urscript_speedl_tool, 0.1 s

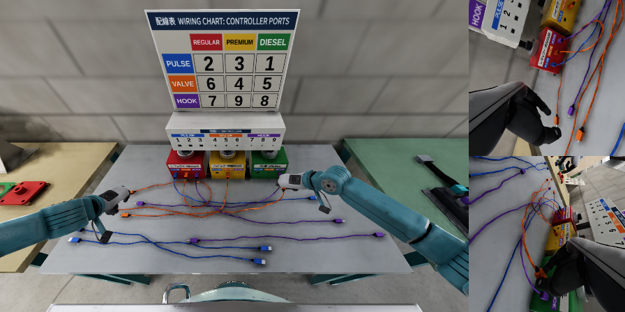R 208 555 361, 12 90 41, -96 0 29, 2, tips 16 35 124, 16 60 125, 7 45 63. L -411 527 264, -40 91 13, -29 0 -96, 16, tips 16 -25 125, 15 -69 126, 7 -44 74. Base. Head 0 46. Camera 663, 0 72 70, 100 0 0

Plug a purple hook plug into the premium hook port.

speedl(in_tool([0.000, 0.000, 0.000, 0.00, 0.00, 0.00]), a=5) # right
rq_move(255) # right
set_thumb([0.000, 0.000, 0.000]) # right
set_index([0.000, 0.000, 0.000]) # right
set_middle([0.000, 0.000, 0.000]) # right
speedl(in_tool([0.000, 0.000, 0.000, 0.00, 0.00, 0.00]), a=5) # left
rq_move(212) # left
set_thumb([0.000, 0.000, 0.000]) # left
set_index([0.000, 0.000, 0.000]) # left
set_middle([0.000, 0.000, 0.000]) # left
set_base([-0.022, -0.121, 0.00])
set_head([0.00, 0.00])
